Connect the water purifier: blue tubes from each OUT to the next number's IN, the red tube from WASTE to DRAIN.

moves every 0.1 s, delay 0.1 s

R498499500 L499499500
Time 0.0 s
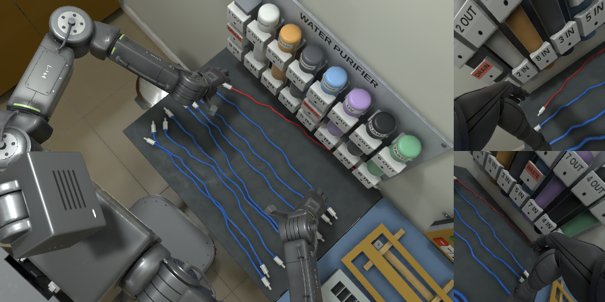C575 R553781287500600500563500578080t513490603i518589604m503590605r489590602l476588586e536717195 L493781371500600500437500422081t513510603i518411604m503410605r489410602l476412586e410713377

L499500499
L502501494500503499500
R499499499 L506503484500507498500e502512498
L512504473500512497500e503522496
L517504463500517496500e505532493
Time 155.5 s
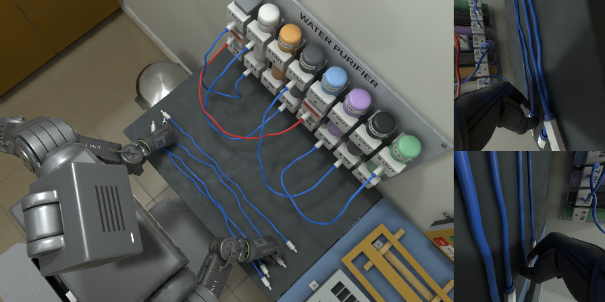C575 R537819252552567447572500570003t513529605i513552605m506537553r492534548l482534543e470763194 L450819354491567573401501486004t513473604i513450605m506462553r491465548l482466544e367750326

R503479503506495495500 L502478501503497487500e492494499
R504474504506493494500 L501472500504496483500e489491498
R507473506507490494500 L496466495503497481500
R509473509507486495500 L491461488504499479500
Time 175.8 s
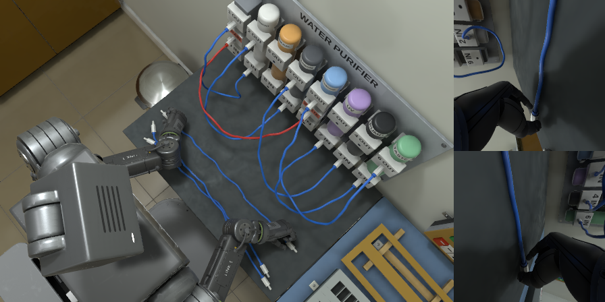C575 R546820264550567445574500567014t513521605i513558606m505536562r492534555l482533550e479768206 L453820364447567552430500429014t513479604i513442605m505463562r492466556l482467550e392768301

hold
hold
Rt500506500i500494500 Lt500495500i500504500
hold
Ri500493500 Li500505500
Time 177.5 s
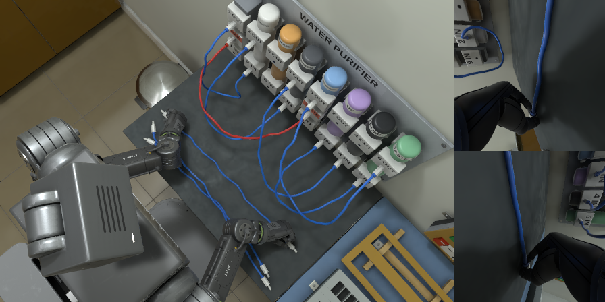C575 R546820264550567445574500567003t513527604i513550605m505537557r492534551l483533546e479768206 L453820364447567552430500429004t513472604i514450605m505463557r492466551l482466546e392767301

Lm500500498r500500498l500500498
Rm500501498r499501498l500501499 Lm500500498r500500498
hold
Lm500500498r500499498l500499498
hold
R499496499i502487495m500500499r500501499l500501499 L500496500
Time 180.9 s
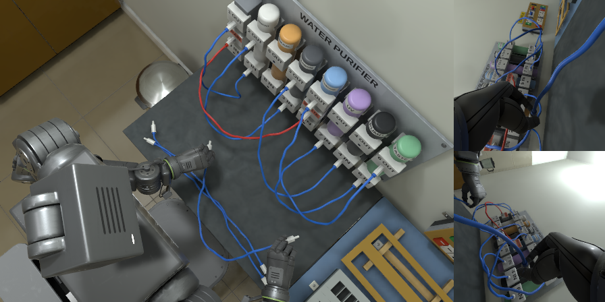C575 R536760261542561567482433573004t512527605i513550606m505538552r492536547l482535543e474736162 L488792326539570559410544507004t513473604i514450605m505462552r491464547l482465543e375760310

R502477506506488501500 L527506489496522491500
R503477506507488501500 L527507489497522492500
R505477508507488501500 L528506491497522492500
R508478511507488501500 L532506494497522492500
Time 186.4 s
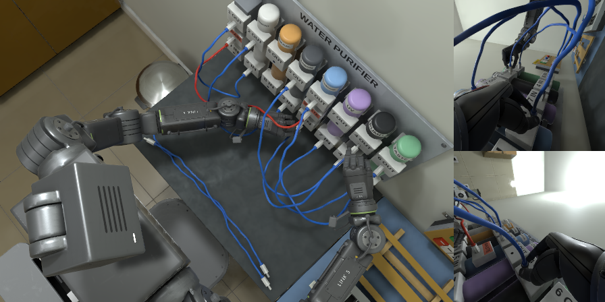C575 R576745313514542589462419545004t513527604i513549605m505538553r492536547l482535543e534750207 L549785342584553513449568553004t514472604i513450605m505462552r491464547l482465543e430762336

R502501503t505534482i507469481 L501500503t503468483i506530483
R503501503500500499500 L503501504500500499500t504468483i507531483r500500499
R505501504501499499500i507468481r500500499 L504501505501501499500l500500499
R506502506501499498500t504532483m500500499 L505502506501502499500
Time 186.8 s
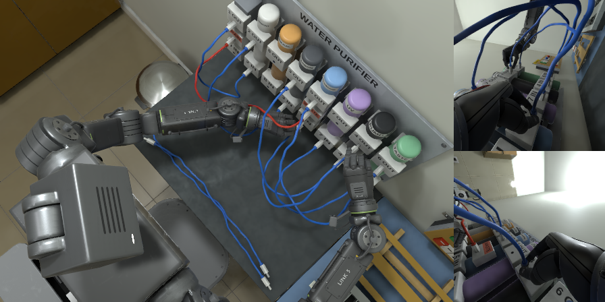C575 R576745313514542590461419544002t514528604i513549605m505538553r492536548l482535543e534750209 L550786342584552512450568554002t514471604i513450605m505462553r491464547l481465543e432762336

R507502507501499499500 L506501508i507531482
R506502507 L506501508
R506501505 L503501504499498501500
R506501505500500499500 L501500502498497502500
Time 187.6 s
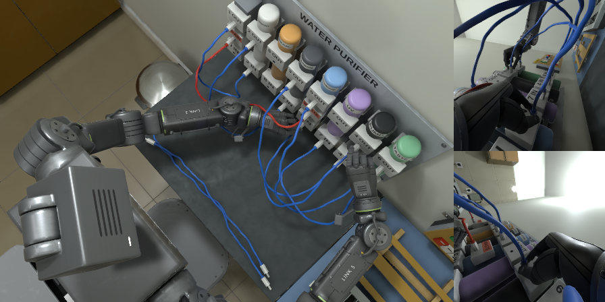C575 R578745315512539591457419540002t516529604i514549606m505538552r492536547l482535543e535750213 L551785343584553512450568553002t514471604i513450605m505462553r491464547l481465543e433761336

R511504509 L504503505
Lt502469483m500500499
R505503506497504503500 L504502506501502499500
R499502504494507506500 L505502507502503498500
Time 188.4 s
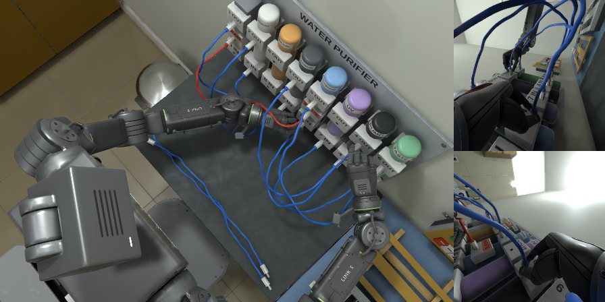C575 R578745315514543589462419545002t514529604i514549606m505538552r492536547l482535543e536749211 L551785344587549509455568558002t517470603i513450605m505462552r491464547l481465543e436760336

L510503513501501499500t500470484
Rt505532483
R503502504 L504501505498496503500
R501501502500500500500 L500500499496492506500
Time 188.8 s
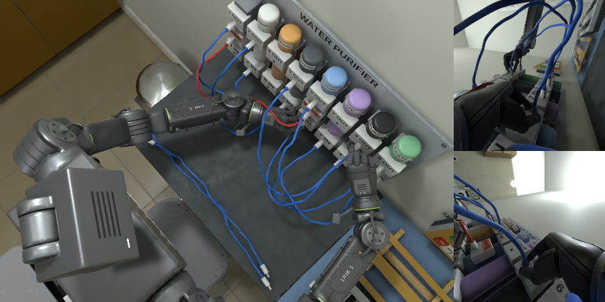C575 R578745315514543589462419545002t515529604i513549606m505538552r492536547l482535543e536749212 L552785345587548508457568559002t518470603i513450605m505462552r491464547l481465543e438759336

R500500502 L500500498
hold
L500500501499498501500
Lt503468483
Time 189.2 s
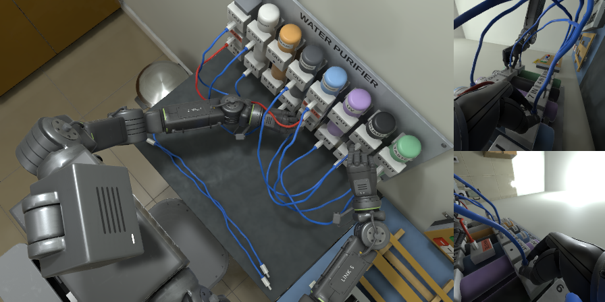C575 R578745315514543589462419544002t515529604i513549606m505538552r492536547l482535543e535749211 L552785344584552512450568554003t516471604i513450605m505462552r491464547l481465543e434761336

hold
hold
R498500501 L499500500
R497499499499501501500e496503498 L497500498499499501500
Re497503498
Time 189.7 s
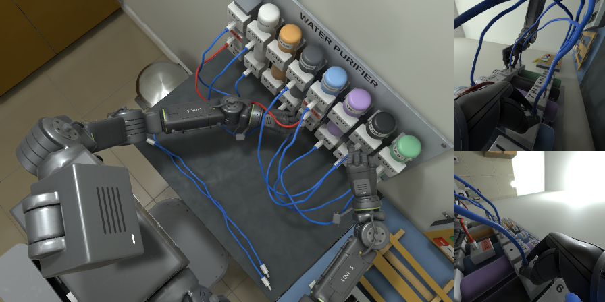C575 R578745315514543589462419545002t514528604i513549606m505538552r492536547l482535543e535750210 L552785344584553513449568553003t515471604i513450605m505462552r491464547l481465543e433761336

R497499499t506533482i507468481
R497499499500501500500
hold
hold
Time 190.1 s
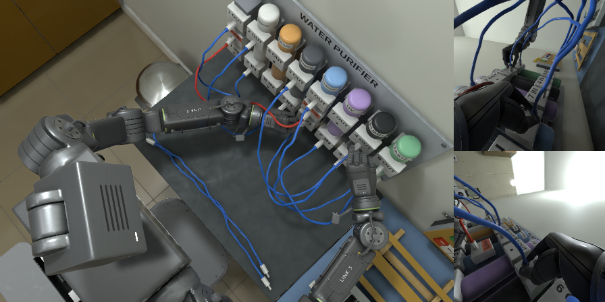C575 R578745315515543589463419545002t514529604i513549606m505538552r492536547l482535543e534750210 L552785344584553513449568552003t515471604i513450605m505462552r491464547l481465543e433761337

R498499500t505526488i505475487 L498499499t504475488i505524488
Rt502509497i502491497 Lt501491497i501509497
R497497495t500499500i500501500 L493496498t500501500i500499500
R496494488t500499500 L487493497t500501500
R494492484t500499500i499501500 L483490496t500501500i500498500
R494491483t500498500i499501500 L482489496t500501500i500498500
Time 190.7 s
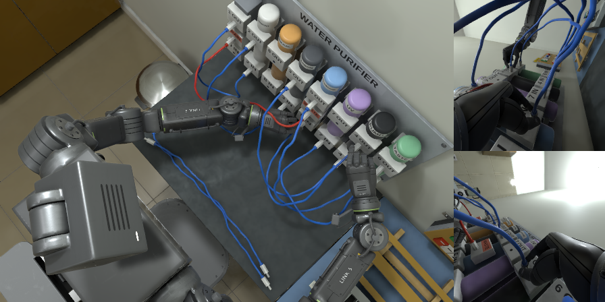C575 R577744313515543589463419546005t514527604i513552606m505538552r492536547l482535543e534750206 L549784343583553513448568552006t515473604i513448605m505462552r491464547l481465543e428761338

R496494488t500495500i500505500m500500502r500500501l500500501 L488493497t500505500i500496500m500501502r500501502l500501502
R499497495m500499504r500499504l500499503 L494497499t499504500m500501503r500501503l500501503
R499499500t499497500m500499507r500499503 Lm500501507r500503504l501502505
Rt499499500m500500504r500498505l500499504 Lt499501500m500501507r500501505l501500503
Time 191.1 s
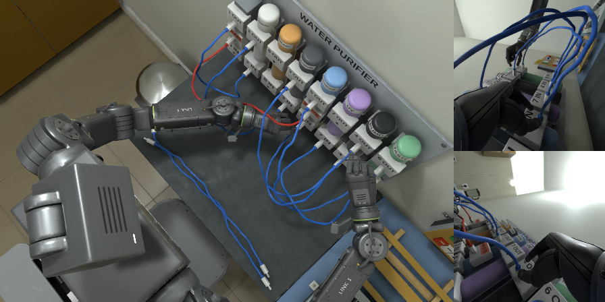C575 R576742309515543589463419546010t514523604i513555606m505537554r492536548l482534544e533749204 L546782342583554513448568552010t514477604i513445605m505463554r492465548l481466544e426761340

Rm500500502r500500503 Lm500500506l500500503
Rm500500502r500501503l500500502 Lt499500500i499499500m500500504r500500503l500500502
Rr500500502l500500501
R498498499t500504500i500493499m500500504r500499503l501499502 L497500500t499496500i500504500r500500502l501501502
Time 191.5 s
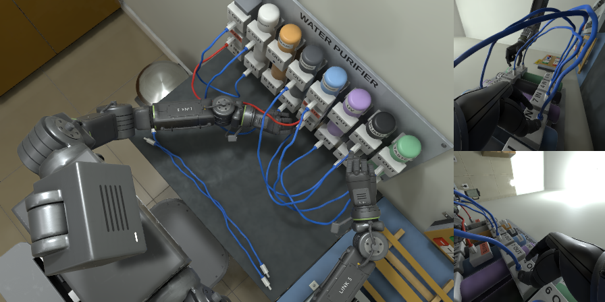C575 R576742309515543589463419546012t513522604i513556606m506537559r492535553l482533548e533749204 L546782342583554513448568552011t513477604i513444605m505464561r492466553l481466548e425761340

R497497497500501499500 L494503501500499499500i500504500
R495495494501503499500i500494500 L489507501501499499500t500496500
R492493490501505499500t499503500i500496500 L484510500502498499500t500496500i500504500
R490490486501507498500t499503500i500497500 L479514500503498499500i500504500
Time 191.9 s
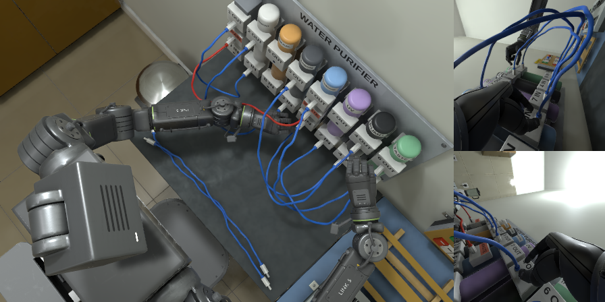C575 R576742308516543589463419546005t513525604i513550605m506537562r492534556l482532550e533749202 L545784343584553514448568552006t513474604i513447605m505464562r492466555l482467550e424762339

R488488483502509497500t499503500 L474518500503497498500t500497500i501504500
R488487483502510497500t500504500 L473521500503497498500t500498500
R489488484502509498500t500504500 L474520500503497498500t501496499i501504499m500500499l500500499
R491491488501506499500t501503499i501496499m500500499r500500499 L481515501t500499500i500501500m500499500l500499500
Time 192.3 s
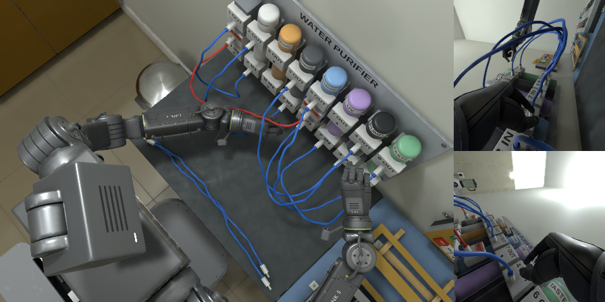C575 R573738302528541587466419548000t512529604i513547605m506537562r492534556l482532550e527748192 L536790343584551519448567553000t513470604i514452605m505464562r492466555l482467550e416766331

R495495494501503499500t500501500i500499500m499500500r499500500 L489508501t500499500i500501500l500499500
Rt500502499i500498499 Lt500495499i500505499m500500499r500500499l500500499
Rt501505498i501495498m500500499r500500499l500501499 Lt500501500i499500500m500500501r500500501l500501500
Rt500500501i500501501m501500500r501500500l500501500 L499499500501500500500t500496499i500504499m500500499r500500499
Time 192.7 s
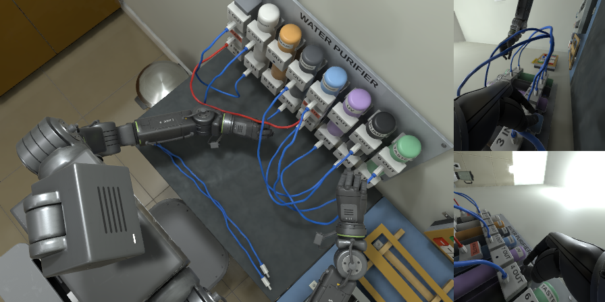C575 R571736299532539586468419549000t513532604i514545605m505537562r491534556l482532550e526748190 L532793343584550521447567553000t513468604i514454605m505463562r492466555l482467550e415767329

Rt500500501i500500501 Lt500501501i500498501m500500501r500500501
Rt500504499i500496498m500500499r500500499l500500499 Lt500498499i500502499r500500499
Rt500499500i500502500m500500501r499500500l500500501 Lt500494498i501506498m500500498r500500498l501499498
Lt500502501i500498501m499500500r500500501l501500500
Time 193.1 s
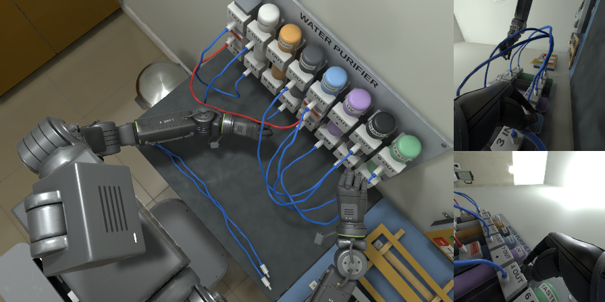C575 R571736299532539586467419549000t513534604i514543604m506537562r492534555l482533549e526748190 L532793343584550521447566553000t513467604i514455605m505463562r492466555l482468550e414767329

R496499499500502500500m500500501r500500501 L494501501t499502501m500500501r500500501
R492498496500505500500 L486504501500499501500t500503501l500500501
R486496492500508500500 L473507501500497501500
R481495489500512500500 L462510501501495501500t500501500
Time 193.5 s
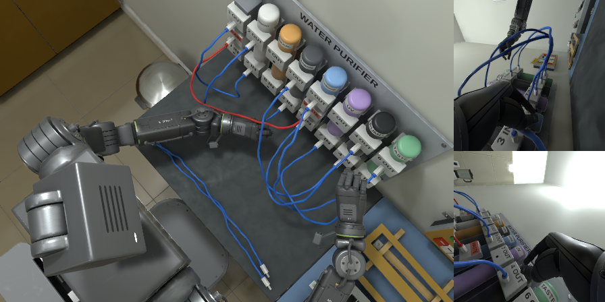C575 R571736299534539585469419550000t513532604i514547605m506537563r492534556l482533550e525748189 L531794343584550522447566553000t513468604i514453606m505463563r492466555l482468550e413767329

R477494486500515500500 L452512501502494502500
R473495484499518499500 L444515502503493503500
R470499481499519499500 L440515502503491505500e452495475
R467506478498519499500 L439513503504488508500e450491474
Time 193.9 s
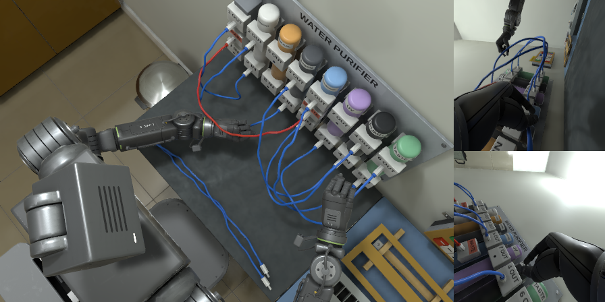C575 R563734293550540577479420556000t513532604i514547605m506537563r492534556l482533550e520742176 L512799344580552530440563550000t513469604i514453606m505463563r492466555l482467550e395766321

R467513476497518499500 L444509503504485511500
R469519475496517499500e471495480 L450505504505484513500
R471524476495515499500e465501484 L457502504505483514500
R474526477495513499500e458506487 L462501504505483514500
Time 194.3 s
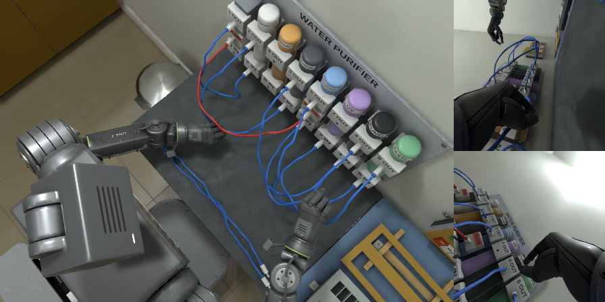C575 R553738286565541564490421561000t513532604i514547605m506537563r492534556l482533550e513739170 L494802346568559543427553543000t513469604i514453606m505463563r492466555l482467550e382763317

R475528478494512499500 L465500503505483515500
R476528479494512499500 L466500503505483515500t500499500
R475529479494512499500 L466500503504483515500
R475529479493512500500 L466500504504483514500
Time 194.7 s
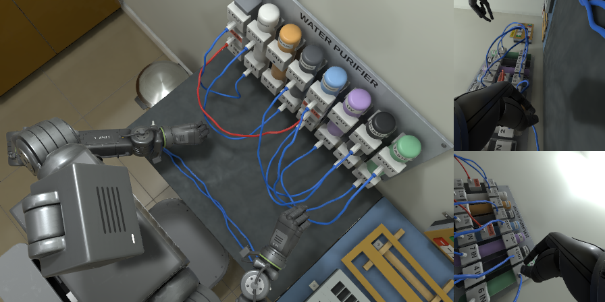C575 R544749276575545548500426568000t513532604i514547605m506537563r492534556l482533550e492742166 L479803348543567561410534526000t513468604i514453606m505463563r492466555l482467550e369754323

R476531478492513501500 L467500502504482513500
R477533478491514501500 L469501501504481511500
R479536479490515503500 L471502500504479510500
R480537481489515504500 L472502499504479508500
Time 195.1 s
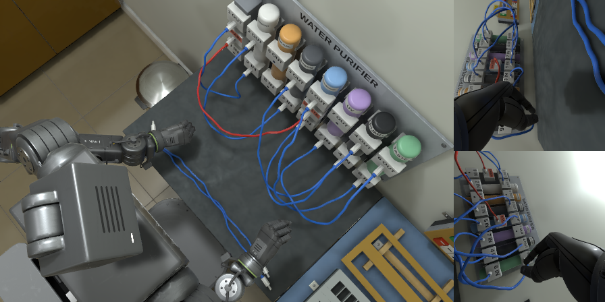C575 R535761268582549531512433573000t513532604i514547605m506537563r492534556l482533550e475742166 L467803349518569570402519507000t513468604i514453606m505463563r492466555l482467550e365752318

R482538482488516505500 L474502499503478506500
R483539484487516506500 L476502497503478503500
R486539485487516508500 L480502496503478501500
R488538487486516509500 L483502495503479499500
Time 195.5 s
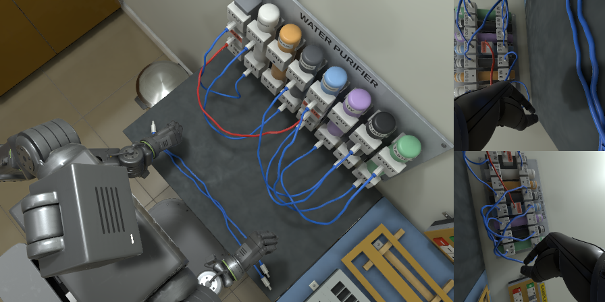C575 R529775261582557507531445578000t513532604i514547605m506537563r492534556l482533550e461743171 L457803349494567574403513481000t513468604i514453606m505463563r492466555l482467550e366754304

R490537489486516509500e473510524 L485503494502480498500
R492537491486516509500e486514523 L487503494502480496500
R493537491486516509500e499516519 L488503494502481496500
R493537491486516510500e508519517 L488503494502481496500
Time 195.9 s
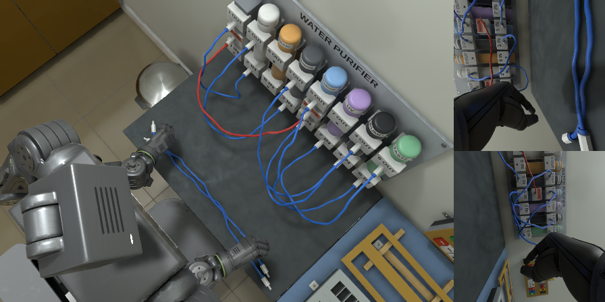C575 R525787256576563484549461578000t513532604i514547605m506537563r492534556l482533550e455746178 L451804347480565573409516461000t513468604i514453606m505463563r492466555l482467550e368755295

R493536491487515510500e512519517 L488505494501481497500
R493536491487515510500e506519521 L489507493500481499500e515506482
R494535492488515510500e497516526 L490510494497482502500e518508488
R494534493489515510500e491515530 L492514496494483505500
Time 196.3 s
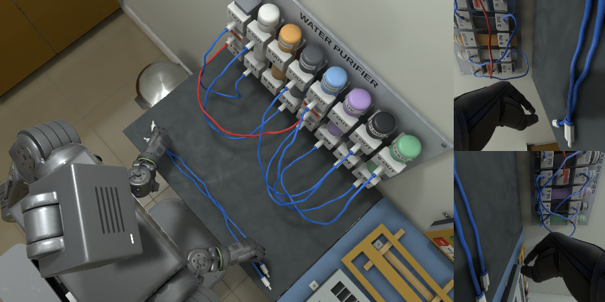C575 R522802252561567457569482570000t513532604i514547605m506537563r492534556l482533550e457754186 L446806344464566566423520439000t513468604i514453606m505463563r492466555l482467550e374757285

R495529495491513509500e491512528 L494517497491486508500
R496523497493510508500e494509522 L496517497491489509500
R498516498495507506500 L498514497492492508500
R499510498497505504500 L499510498494495506500
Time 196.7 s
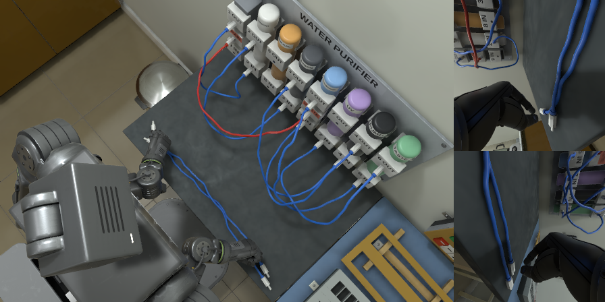C575 R520812249546567442580497560000t513532604i514547605m506537563r492534556l482533550e455758195 L443812343448567553434507426000t513468604i514453606m505463563r492466555l482467550e382760282

R499506499 L500507499496497503500
L500503500
hold
hold
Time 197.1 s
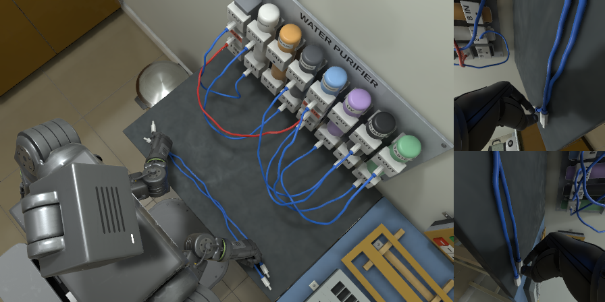C575 R519814249543567439582500557000t513532604i514547605m506537563r492534556l482533550e455759196 L443814342443567548436501423000t513468604i514453606m505463563r492466555l482467550e384761281

R500500500
hold
hold
hold
R501500500
R502500500
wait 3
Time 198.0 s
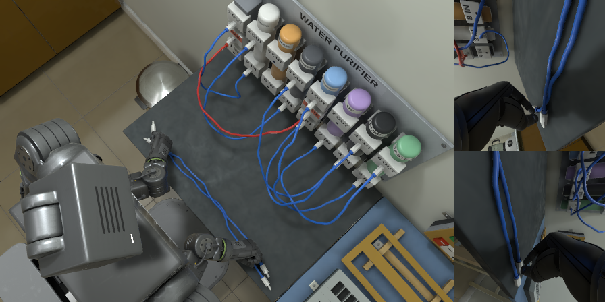C575 R520814249543567439582500557000t513532604i514547605m506537563r492534556l482533550e455759196 L442814342443567547436501423000t513468604i514453606m505463563r492466555l482467550e384761281

R499501500t500496500i499504500 Lt500503500i500498499
R499501499t500491500i499509500 Lt500508500i499492499
R497501498t500487500i499513500 Lt500514500i499487500
R496502498500501500500 Li499488500
R495503497 L499500500
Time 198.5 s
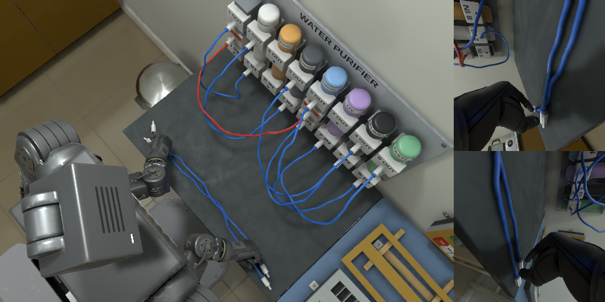C575 R519814248543567439582500557012t513522604i513557605m506537563r492534556l482533550e454758196 L442814342443567547436501423011t513477604i513444605m505463563r492466555l482467550e384761281

R495504497 L497500501499500501500
R496507497 L495500501
R497509498 L494500502
R499510499499500500500 L492500502
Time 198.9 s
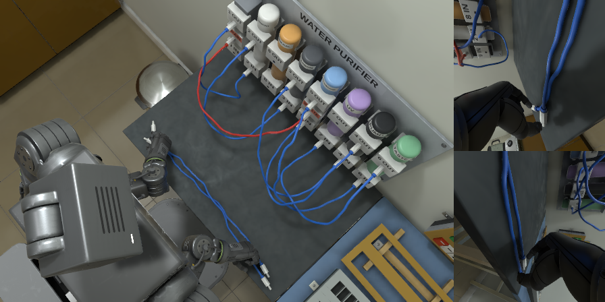C575 R517816247542567439582500557018t513518604i513561605m506537563r492534556l482533550e454758196 L441814342443567547436500423018t513482604i513439605m505463563r492466555l482467550e383761282

R500510500 L490501503
R500508500 L487502503
R501506501 L486503503
R503504503 L487505502500500501500
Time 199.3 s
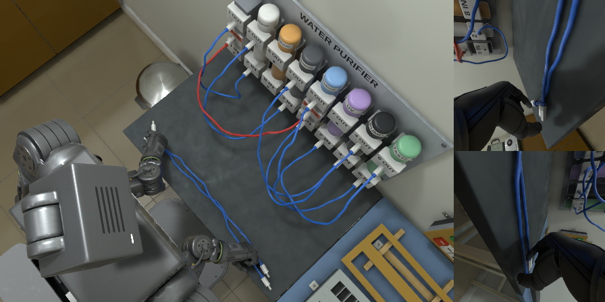C575 R517819247542567438582500557018t513518604i513561605m506537563r492534556l482533550e454759196 L438815343443567547436500423019t513482604i513439605m505463563r492466555l482467550e381760282

R507502505 L491508502
R509501506 L495510501
R511500507 L498510501
R511500507 L500508500
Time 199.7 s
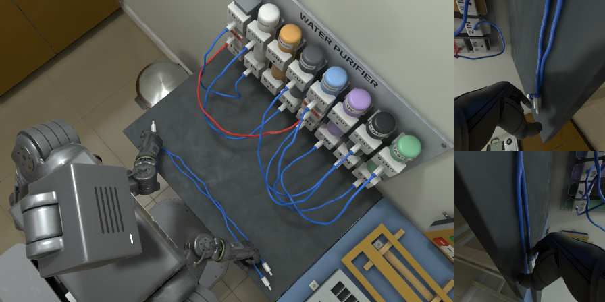C575 R519820249542567439582500557018t513518604i513561605m506537563r492534556l482533550e456760199 L434818344442567547436499423019t513482604i513439605m505463563r492466555l482467550e379759283

R510500506 L501507500
R507499504i500501500 L505504502
R503497502 L509502504
R500492500 L511500504
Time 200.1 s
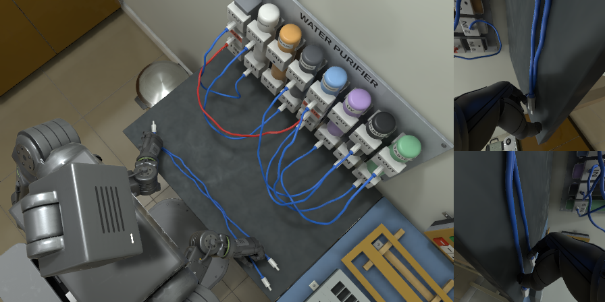C575 R522820251542567438582500557018t513518604i513561605m506537563r492534556l482533550e457761200 L435820344442567547436499423018t513482604i513439605m505463563r492466555l482467550e379760283

R499487498 L512500502
R502487491 L512500499
R506491484 L510500495
R509495478 L508500493
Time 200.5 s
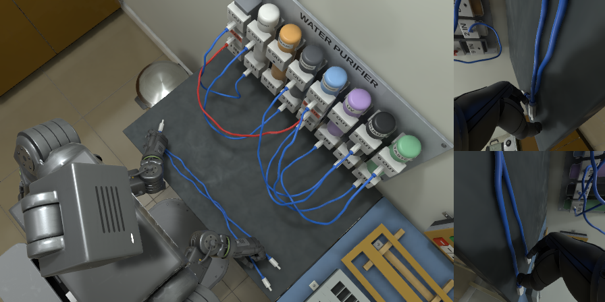C575 R523816249542567439582500557018t512518604i513562605m506537563r492534556l482533550e456760197 L439820345442567547436499423019t513482604i513439605m505463563r492466555l482467550e384762283

R510496476 L506500492
R510496476 L504500493i500500501
R509496478 L502500494
R506497485
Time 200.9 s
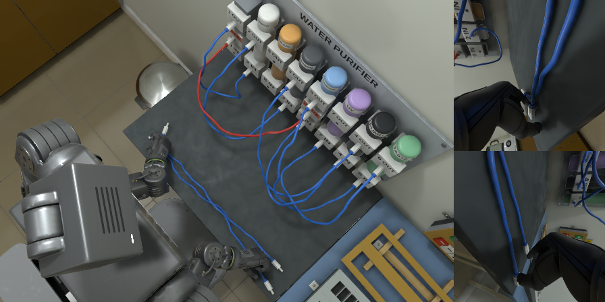C575 R526815242542567439582500557018t512518604i513562605m506537563r492534556l482533550e457758192 L441820342442567547436499423019t513482604i513439605m505463563r492466555l482467550e385762282

hold
hold
Li500501499
hold
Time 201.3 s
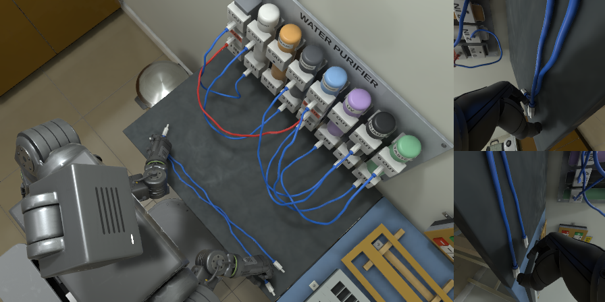C575 R527814238542567439582500557018t512518604i513562605m506537563r492534556l482533550e458756189 L441820341442567547436499423019t513482604i512438606m505463563r492466555l482467550e385762282

hold
hold
hold
hold
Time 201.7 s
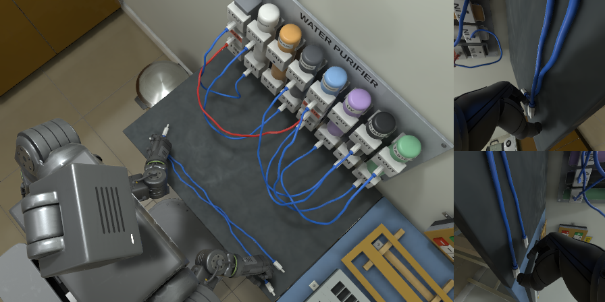C575 R527814238542567439582500557018t512518604i513562605m506537563r492534556l482533550e458756189 L441820341442567547436499423019t513482604i512439605m506463563r492466555l482467550e385762282

R503501497500501500500i500499500
R506502493t501505499i501494499m500500499r500500499l500500499
R508506490500502500500t500501500i500498500m499500500r500500499
R508509489t500502500i500498500
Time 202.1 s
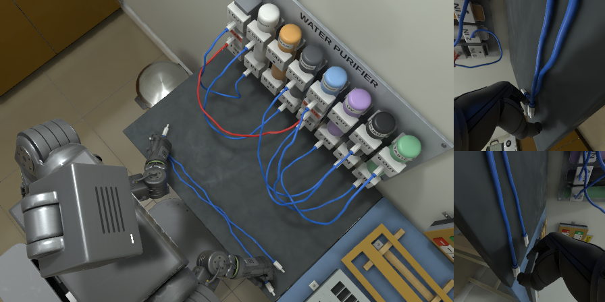C575 R528814236542567438583500556015t513520604i513559605m505537562r492534555l482533550e458756189 L441820341442567547436499423019t513482604i512439605m506463563r492466555l482467550e385762282

R506511492t500505499i500495499m500500499r500500499
R503512496500501500500t500499500i499500500m501500500r500500501l500500501e507502499 Li500499500
R501510499t500503500i500496499r499500500l501500500e509503499
R500508500t500498501i500502501m500500501r500500501e510502498
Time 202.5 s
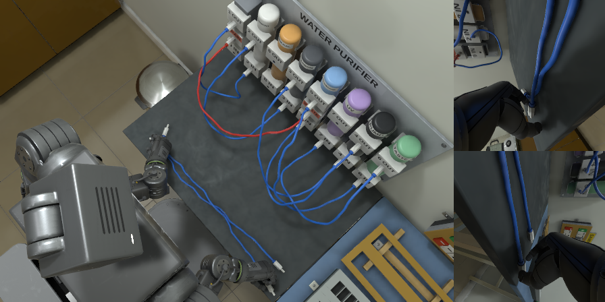C575 R530819234541567438584500555012t513521604i513557605m506536562r492534555l482533550e461757188 L441820341442567547436499423019t513482604i512439605m505463563r492466555l482467550e385762282

Rt500502500i500498500m499500500
Rt500498501i500502501
hold
Li501500501
